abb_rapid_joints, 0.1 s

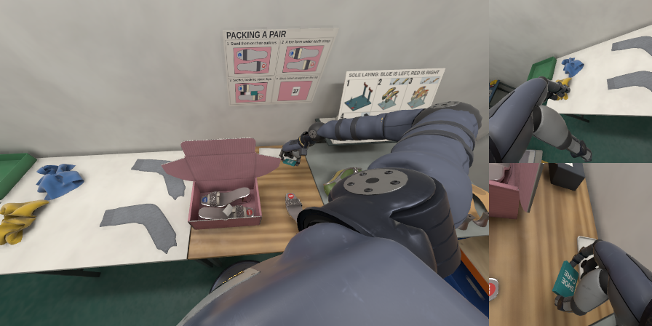R joints 43 87 -81 93 97 -28 -24, 393 -504 128, -19 -9 -98, 90 38 -21, 36, tips 16 11 124, 15 79 125, 7 45 63, -10 42 57, -22 42 51. L joints -10 75 45 122 80 -93 21, 404 439 482, 0 0 -100, -100 0 0, 96, tips 15 12 123, 21 -106 124, 4 -106 125, -13 -107 122, -28 -104 102. Torso joints 861. Base. Head -34 53. Camera 112 -42 764, 50 -34 -80, -56 -83 0
T_ROB_R: MoveAbsJ [42.5,86.5,-80.9,92.8,96.8,-28.4,-24.3], vmax, fine, tool0;
T_ROB_R: g_MoveTo 36.4;
T_ROB_R: Set_thumb [15.6,10.6,124.2];
T_ROB_R: Set_index [15.3,79.0,125.3];
T_ROB_R: Set_middle [6.5,44.9,63.0];
T_ROB_R: Set_ring [-9.8,42.2,56.5];
T_ROB_R: Set_little [-21.9,41.6,51.4];
T_ROB_L: MoveAbsJ [-9.6,74.7,45.0,122.3,79.8,-93.3,20.9], vmax, fine, tool0;
T_ROB_L: g_MoveTo 96.0;
T_ROB_L: Set_thumb [15.0,12.0,123.1];
T_ROB_L: Set_index [21.1,-105.6,124.2];
T_ROB_L: Set_middle [3.9,-106.2,125.3];
T_ROB_L: Set_ring [-12.6,-106.9,121.5];
T_ROB_L: Set_little [-28.1,-104.4,102.2];
Set_torso [861.0];
Set_base [0.0,0.0,0.0];
Set_head [-34.3,52.8];

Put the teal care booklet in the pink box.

T_ROB_R: MoveAbsJ [41.4,92.7,-81.6,104.9,83.8,-28.5,-5.2], vmax, fine, tool0;
T_ROB_R: g_MoveTo 21.4;
T_ROB_R: Set_thumb [15.7,19.0,124.0];
T_ROB_R: Set_index [16.0,70.3,124.3];
T_ROB_R: Set_middle [6.5,44.9,62.9];
T_ROB_R: Set_ring [-9.9,41.9,56.5];
T_ROB_R: Set_little [-21.4,41.2,51.7];
T_ROB_L: MoveAbsJ [-9.6,74.8,45.0,122.2,79.8,-93.3,20.9], vmax, fine, tool0;
Set_head [-34.1,52.8];
